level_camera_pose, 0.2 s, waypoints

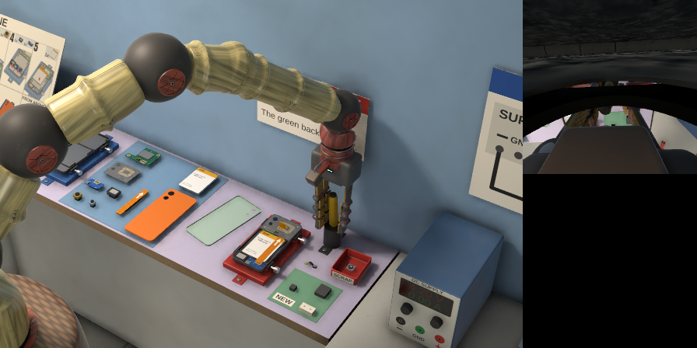R 150 1210 1362, 1 100 0, 83 0 -56, 34. Camera 1280, 0 62 78, 100 0 0
R537802591501600500583500444034

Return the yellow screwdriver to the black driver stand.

R533803584501600500578500437033
